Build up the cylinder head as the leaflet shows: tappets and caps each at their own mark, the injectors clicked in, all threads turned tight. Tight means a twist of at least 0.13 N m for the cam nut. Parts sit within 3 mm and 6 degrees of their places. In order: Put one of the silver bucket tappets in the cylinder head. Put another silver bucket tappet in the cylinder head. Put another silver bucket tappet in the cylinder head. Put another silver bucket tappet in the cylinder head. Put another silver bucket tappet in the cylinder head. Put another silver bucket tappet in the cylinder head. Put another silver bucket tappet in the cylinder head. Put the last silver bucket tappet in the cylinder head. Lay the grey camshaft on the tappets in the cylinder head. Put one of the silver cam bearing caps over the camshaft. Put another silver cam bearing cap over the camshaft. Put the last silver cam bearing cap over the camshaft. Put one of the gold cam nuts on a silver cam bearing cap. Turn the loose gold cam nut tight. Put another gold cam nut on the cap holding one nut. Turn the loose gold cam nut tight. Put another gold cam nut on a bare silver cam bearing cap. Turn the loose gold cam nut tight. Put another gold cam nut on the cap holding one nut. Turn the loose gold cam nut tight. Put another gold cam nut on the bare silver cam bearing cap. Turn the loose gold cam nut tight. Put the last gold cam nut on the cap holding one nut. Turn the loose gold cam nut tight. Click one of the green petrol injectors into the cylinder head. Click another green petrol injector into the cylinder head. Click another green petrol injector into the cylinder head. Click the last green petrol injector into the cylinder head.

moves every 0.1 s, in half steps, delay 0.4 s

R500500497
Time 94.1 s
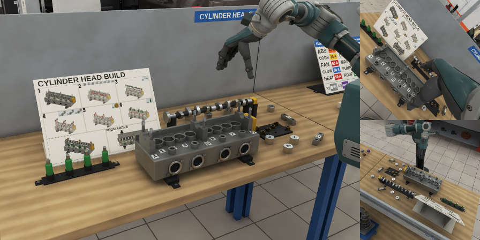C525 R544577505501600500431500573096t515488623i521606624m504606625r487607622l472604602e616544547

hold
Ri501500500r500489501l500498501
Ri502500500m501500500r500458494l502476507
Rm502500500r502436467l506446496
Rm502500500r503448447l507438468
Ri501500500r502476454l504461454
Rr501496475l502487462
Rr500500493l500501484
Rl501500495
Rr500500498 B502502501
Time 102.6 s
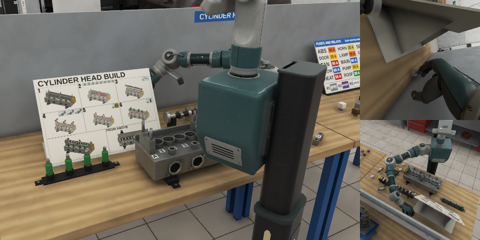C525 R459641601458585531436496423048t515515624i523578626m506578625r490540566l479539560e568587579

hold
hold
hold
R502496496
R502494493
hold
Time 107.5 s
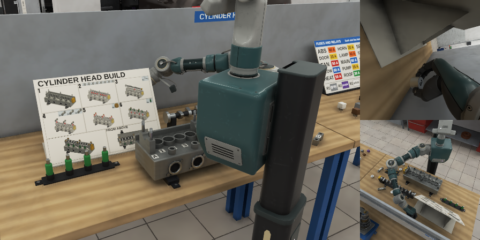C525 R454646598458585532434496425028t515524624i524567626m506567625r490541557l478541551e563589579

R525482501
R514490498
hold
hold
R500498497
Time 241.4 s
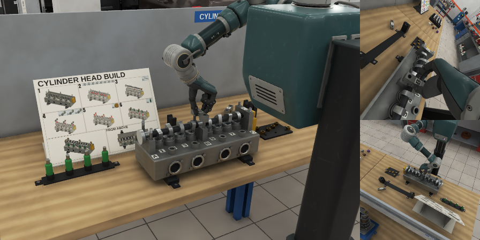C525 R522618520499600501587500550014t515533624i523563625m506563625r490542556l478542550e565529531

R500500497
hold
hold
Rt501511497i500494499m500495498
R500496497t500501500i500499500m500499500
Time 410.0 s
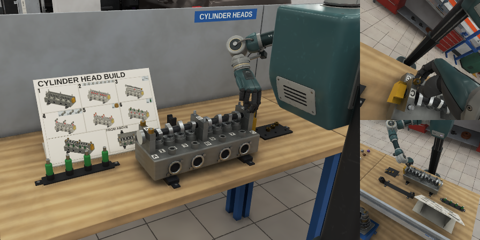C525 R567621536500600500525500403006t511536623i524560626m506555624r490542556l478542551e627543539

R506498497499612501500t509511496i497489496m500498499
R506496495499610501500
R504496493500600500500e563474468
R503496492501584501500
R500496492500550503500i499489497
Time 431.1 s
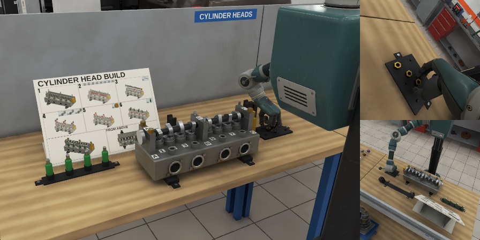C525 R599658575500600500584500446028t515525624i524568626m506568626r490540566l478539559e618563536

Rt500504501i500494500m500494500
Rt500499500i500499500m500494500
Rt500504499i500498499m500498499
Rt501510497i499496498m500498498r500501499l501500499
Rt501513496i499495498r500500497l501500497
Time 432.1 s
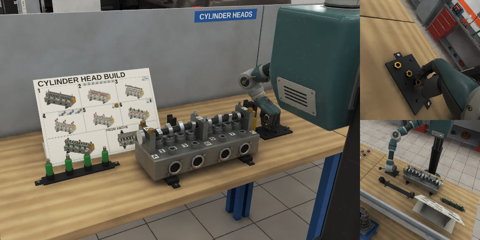C525 R599658575500600500584500446010t515532624i524558626m507557625r490540564l479539558e618563536

R493438493500488500500r500501497l500500498
R485432487500468500500e524444508
R479436481500446500500t502509498r500501498l500500498e521440508
R475448479500428500500t502511497i498491497r500501498l500501498
R472460479501418499500t502512497m500497499
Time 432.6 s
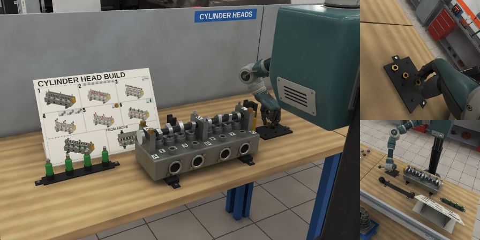C525 R599651575500600500584500446009t515532624i524558626m506556625r490540560l479540554e621559537

R472466479501416499500t503514496i498490496m500496498r500501499
R471468478501416499500r500501499l500501499
R470470476500416500500t503513496
R468472475500416500500r499501499e530478497
R470470476501416499500e536482494
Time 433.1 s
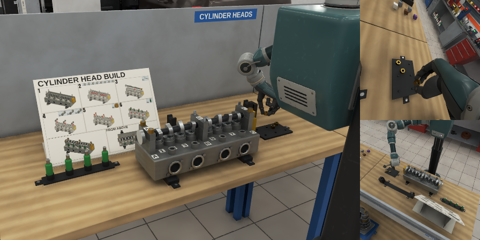C525 R593638571500600500600500499009t515532624i524558626m506555625r490541557l478541551e627545539

R470470476501416499500e537482493
R470470476501416501500e547492489
R468470475501416501500e557496485
R470470476501416501500
R468470478501416499500t502511497i498491497m500498500r500501500
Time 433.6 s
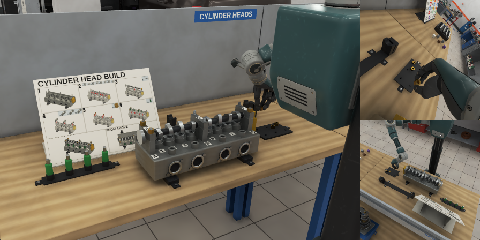C525 R585630566500600500575500566009t515532624i524558626m506555625r490542556l478542551e634538538

R468470478501416499500t502510497m500499500e557490479
R470470476500416500500t502511497m500498499e559500475
R471470475501416501500t503513496i498490496m500497498e563510471
R471470478501416501500e556504472
R470472476500416500500e550502475
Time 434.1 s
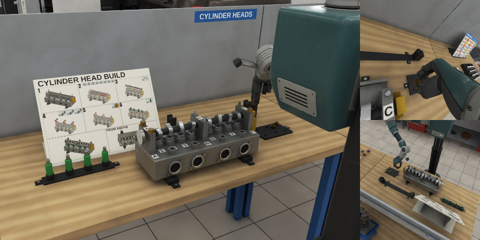C525 R578623561500600500510500599009t515532624i524558626m506556625r490543556l478542551e646534534

R467468476500416500500e532494481
R465468475501416501500m500497499
R463470475501428501500
R461478473501450501500
R467492476500472500500t502511497m500498499
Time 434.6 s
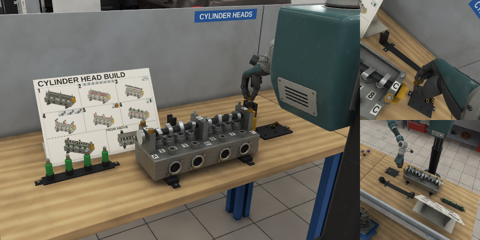C525 R570616555501600500441500581009t515532624i524558626m506555625r490543556l478542551e660534528

R482508484t502509498i498491497m500499500
R495512491
R499508496
Ri499491497
hold
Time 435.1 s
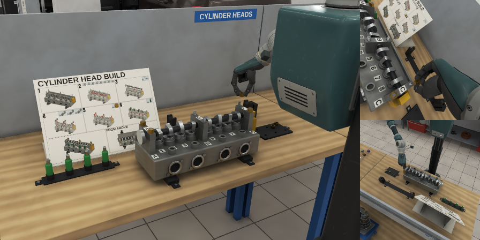C525 R561611550500600500411500545009t515532624i524558626m506556625r490543556l478542551e659530529

hold
R499510499
R499520499
R497524500
R497520500
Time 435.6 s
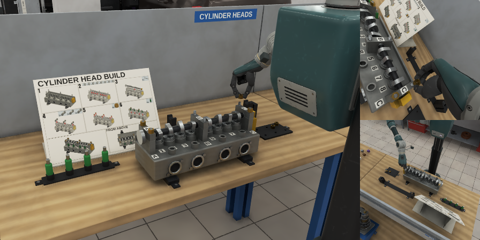C525 R561613550500600500411500545010t515532625i525558626m506556625r490543556l478542551e658531529

R499516499
R500514497
R500512497
R500510497
hold
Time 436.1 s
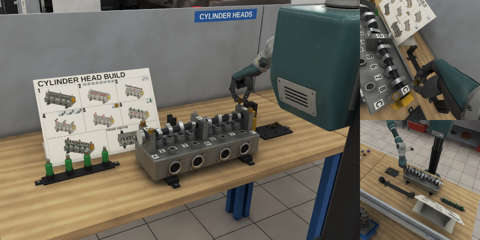C525 R561618550500600500411500545010t515532625i525558626m506556625r490543556l478542551e656533530

Rt503511497
R500504497t503512497i497490497m500498499
Rt504513496i497490496m500497499
Rt504514496
R500504497500506500500
R500504497500516500500
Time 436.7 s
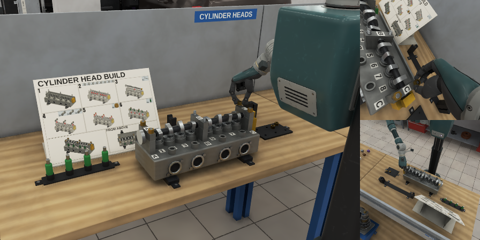C525 R561620550500600500411500545010t515532625i525558626m506556625r490543556l478542551e656534530

R502504496499536499500
R502504496499562499500
R500504494499588499500
R500504494500606500500e441526525
R497504494500616500500
R497504494500620500500
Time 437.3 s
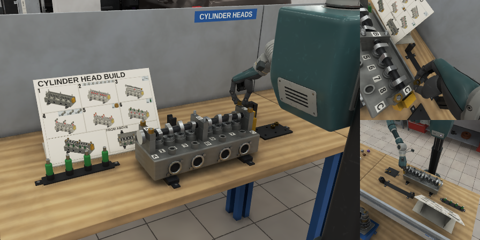C525 R561620550500600500417500555009t515532624i524558626m507555625r490543556l478542551e656536530

R497504494499620499500
R497504494499620499500
R497504494499620499500e401528511
R495506494499620499500e401496508
R495506494497620500500e404464505
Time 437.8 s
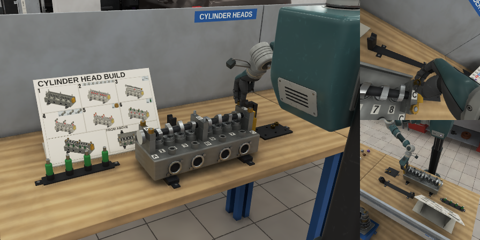C525 R561620550499600500490500599009t515532624i524558625m507555625r490543556l478542551e641543536

R495504494499620499500e411446501
R494504497499620499500e427454497
R494502497500622500500e451480497
R496502498499622501500e473498498
R494502500499620501500t505512496m499495497
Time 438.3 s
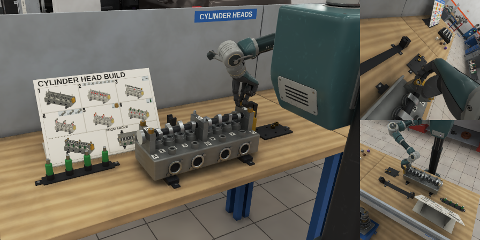C525 R561620550500600500580500560009t514533624i524558625m507556626r490543556l478542551e617545539

R494502500499620501500
R496502501499620501500e530522502
R497502500499620501500
R499500501499620501500
R499500501500620503500
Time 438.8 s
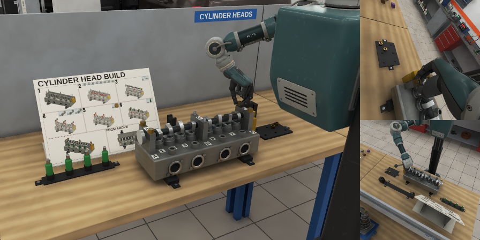C525 R561620550500600500592500461009t515534624i524559626m506557626r490543556l478542551e607540539

R499500501500622503500
R500500500500622503500
R501498501499620501500t503511497m500497499
R501498501499620501500
R501498501500622503500
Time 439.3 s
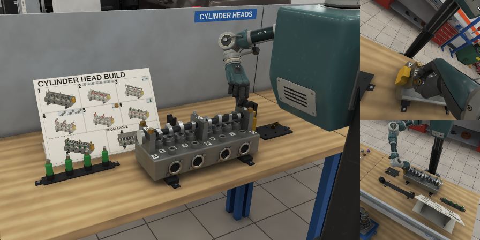C525 R560620550501600500515500401009t516534624i524560626m506556625r490543556l478542551e619544539

R501498499500614503500
R501498499500600503500
R499498499500572503500
R497498497500536503500
Ri497486495
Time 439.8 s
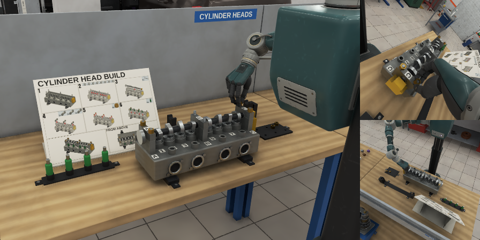C525 R560620550501600500429501429009t516534624i524559626m506556625r490543556l478542551e645543535

hold
R500498497
Rt501509497i498491497m500499500
Rt500503499i500497499m500499500
R500498497500498500500t500499500i500501500m500501500
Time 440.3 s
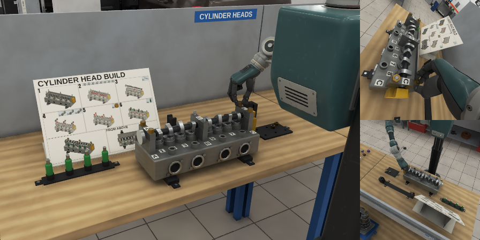C525 R561620550500600500401500484009t516533624i524559626m506555625r490543556l478542551e654539532

R499498499500496500500t500499500i500501500m500501500
R500500497500494500500t500498500i500502500m500502500
R499500496501484499500t500497500i500502500m500503500
R499500496501470499500t500495500i500506499m500508500r500499501l500499501
R497500497501446499500t500493500i499509499m500512500r500499502l501497503
R497500497500424500500t499495500i500507499r500498506l500499504
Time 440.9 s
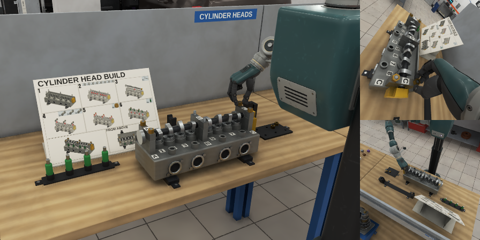C525 R561620551500600500402500482012t516531624i524561626m506556625r490543556l478542551e654539531

R496500498500404500500i500503500r500499504l501499503
R496498496501390499500r500499507l501500506
R496498496501384499500r500499505e394510525
R496498496501382499500
R499500496501382499500l500500502
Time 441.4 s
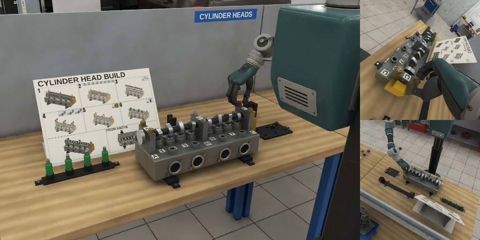C525 R561621551500600500418500442029t516524624i524570625m506568625r490541560l478540554e648543534

R499500496503382497500r500500501
R499500496504382499500
R499500496504382499500e427484497
R500500494503382497500
R500500494503382497500
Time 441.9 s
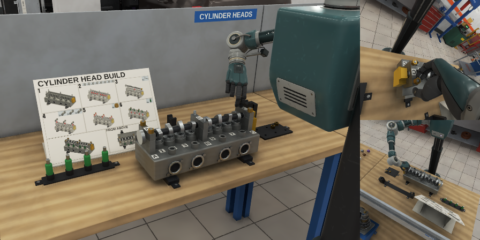C525 R560620550499600499505499400030t515524624i524569625m506569625r490540565l479539559e624546539

R499500496501382499500
R502500496503382500500e485470498
R502498496503382500500
R502498496503384500500
R502500496501384499500
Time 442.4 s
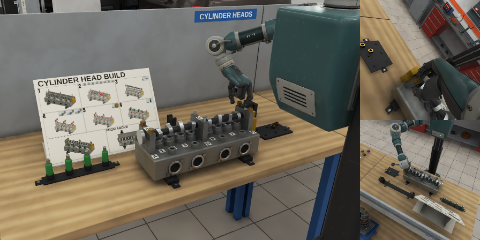C525 R560621550500600500588500452030t515524624i524569625m506569625r490540566l479539560e608542539

R502498496501384499500e534464501
R500498497501384499500
R500498497503384500500
R502498496503384500500e585490497
R503498497501382501500e611508493
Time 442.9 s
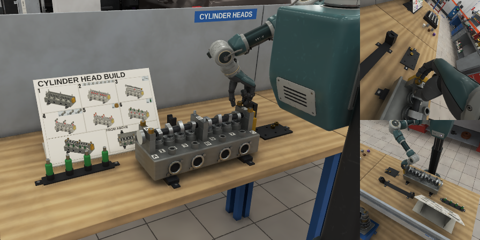C525 R560621550500600500586500551030t515524624i524569625m506569625r490540566l479539560e609534539

R501498499500382500500e626518486
R501498501501384501500e631526476
R500498500503384500500e621528469
R500498503503386500500
R500498503501396501500e563498474
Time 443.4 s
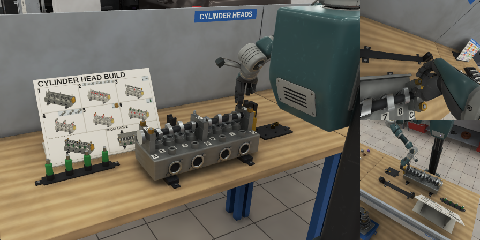C525 R561620549500600499501501600030t515524624i524569625m506569625r490540566l479539560e627529538

R497496503500414503500
R499498501500450503500
R497496503
R500500497500498500500
hold
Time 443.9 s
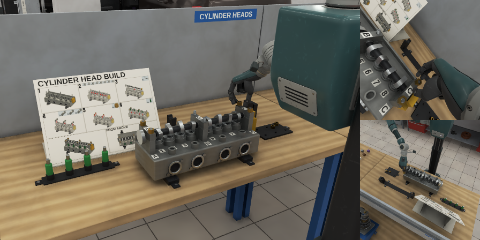C525 R561621549501600500419501558030t515524624i524569625m506569625r490540566l479539560e652532532

hold
R501500499500502500500t500505500i500495500m500495500
R503500497500504500500e513514496
R503498497500506500500t500505500i500495500e517520495
R502500496500508500500t500505500i500495500m500495500e513522496
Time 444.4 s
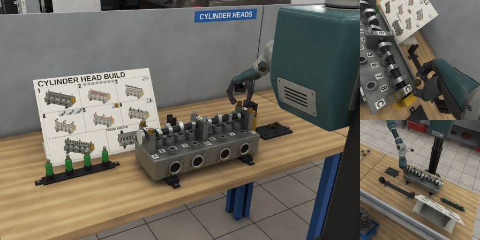C525 R561620550500600500411500545030t515524624i524569625m506569625r490540566l479539560e653529531

R500500497500510500500t500504500i500495500m500495500e509520497
R499500496500514500500t500504500i500499500e509524497
R499500496500530500500t500504500m500495500
R502500496500550500500t500505500m501495500
R500500494500576500500t499500500
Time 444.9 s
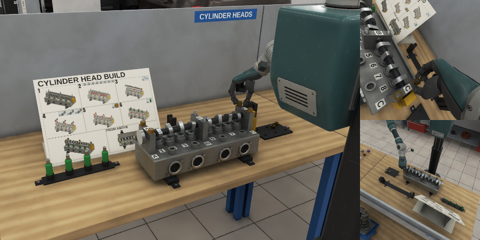C525 R562620550500600500413500549017t515530624i524563626m506563625r490540566l479539560e655532531

R499500496500598500500t500503499i499496499m500500499
R495500494500610500500t501507497i499493498m499498498r500500498l500500498e420524531
R495500494500612500500t502512496i499493498m499495497r500500497l501500497e404518532
R495498494500612500500t502512496e397516528
R496498496499614499500t503512496r500500497l501501497
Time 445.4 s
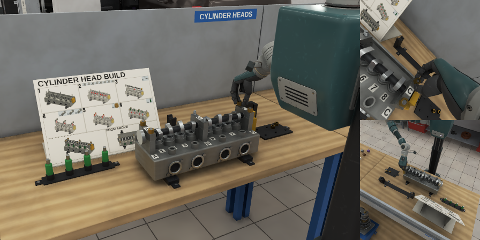C525 R562620550500600500441500581011t515534625i524563626m507557626r490540566l479539560e655539531

R494498497499614499500r500500497
R494500497499612499500t504512496l500500498e411522507
R494500497497612500500r500500497l500500498e412486505
R494500500497612500500l500500498e414450504
R494498500499614499500e421438500
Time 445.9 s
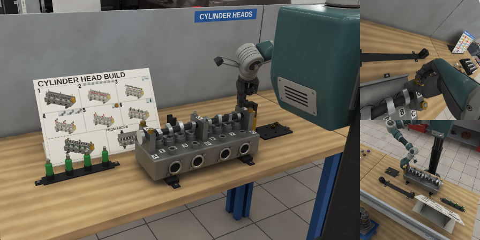C525 R562620549500600500534500594008t513535624i524561625m506556624r490540562l479540556e633545538

R496498501500614500500i499494498m500497499r500501497l500501498e441462498
R497498503499614501500e462486497
R498498504499614501500e482500498
R498498504499614501500
R498498504499614501500t505511497r500501499l500501499
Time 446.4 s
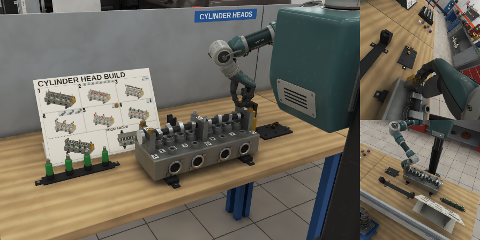C525 R561620549500600500597500525008t513536623i524561625m506556624r490540559l479540553e611541539

R500498503499614501500
R503498503499614501500
R503496503500614503500r499502499
R504496502500614503500
R504496502499614501500
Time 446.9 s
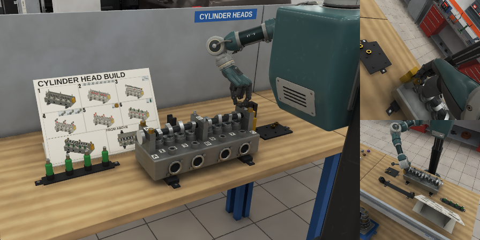C525 R560621550500600500575500434008t513536623i524561625m506557625r490541557l478542551e608541539

R504496502499614501500
R506496500500614503500
R506496500500616503500
R506494497500616503500
R506494497499612501500t506510497i498492498
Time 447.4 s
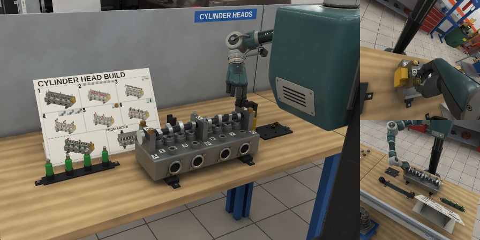C525 R560621550501600500487500401008t513536624i524561625m506557625r490543556l478542551e624545539

R504494496500600503500
R503496494500584503500
R500494494500552503500e523474492
hold
hold
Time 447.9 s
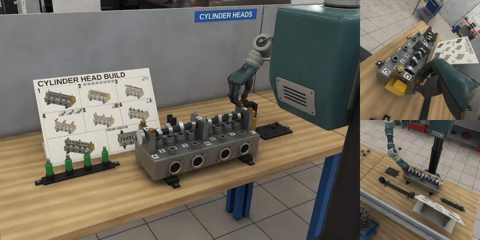C525 R561621551501600500411501455008t514537624i524563626m506558625r490543556l478542551e649543534

hold
Rt501505499i499495499m500498499
R499496493501498501500t499500500i500501500m500501500
R497496494501494501500t500499500
R499496496500492500500t501499500i500502500m500502500
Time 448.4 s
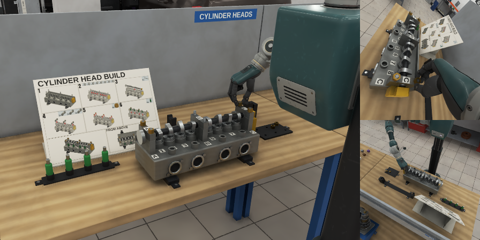C525 R561621551500600500401500484008t515537624i524563626m506557625r490543556l478542551e655539531

R497496497500482500500t501498500i500502500m500502500
R497498497500470500500t501498500i500503500m500502500
R499500499501448499500t501491500i500507500m500510500r500498504l501498502
R497500500503426500500t500491500i500504500l500499503
R496500498503404500500i500502499m500507499r500498507l501498506
R496500498501390499500r500500504l500499504
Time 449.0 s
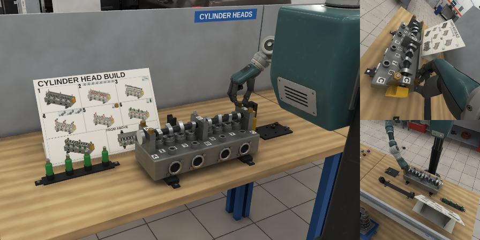C525 R561620550500600500403500475014t515533624i524565626m506561626r490543556l478542551e654540531

R497498497501384499500r500500504
R496498496501382499500l500500502
R497500494501382499500r500500502e392498513
R497500494501382499500r500500502
R499498496503382497500l501500501
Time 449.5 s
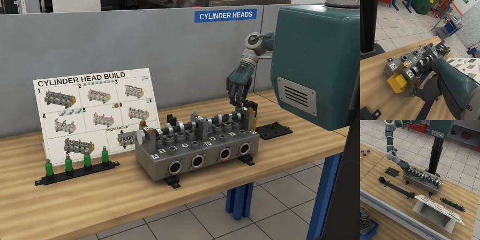C525 R561621551500600500447500415030t515525624i524569625m506570625r490541562l478540556e641545536

R500498497503382497500r500499501l501500501
R500500497503382497500r500499501
R502500496504382499500l500499501
R502500496504382499500e470468498
R502498496503382500500
